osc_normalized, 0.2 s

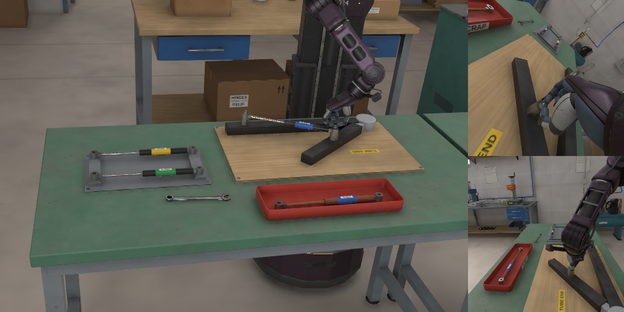R 518 -105 69, 0 0 -100, 3 -100 0, 2, tips 13 29 90, 15 51 91, 5 37 53, -8 35 48, -18 34 44. Base. Camera 2119 -576 843, -87 9 -48, 7 100 6

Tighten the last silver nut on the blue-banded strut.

[0.008, -0.016, -0.001, 0.007, 0.003, 0.418, 0.85, 0.000, -0.031, 0.007, -0.002, 0.028, 0.005, 0.000, -0.003, 0.007, 0.000, -0.004, 0.007, 0.000, 0.000, 0.000, 0.000, 0.000, 0.000]
